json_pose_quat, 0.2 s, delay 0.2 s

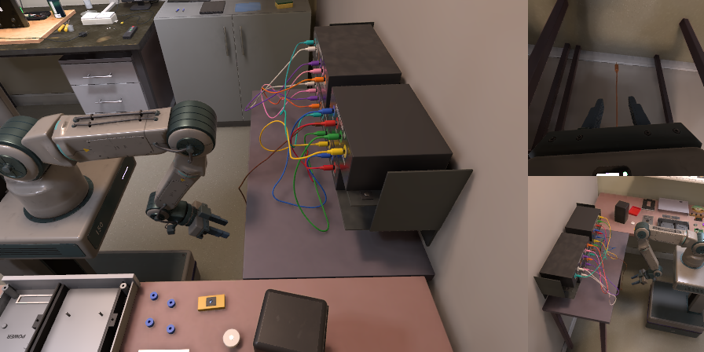R 441 85 573, 74 10 -66, -21 97 -8, 44. Base. Camera 617 -540 1427, -4 71 -70, 100 1 -4
{"arm": {"position": [0.441, 0.085, 0.573], "rotation": [0.412, -0.112, 0.904, 0.007], "gripper": 0.044}, "base": [0.000, 0.000, 0.000]}

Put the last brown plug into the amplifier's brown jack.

{"arm": {"position": [0.455, 0.087, 0.529], "rotation": [0.419, -0.093, 0.903, 0.017]}}
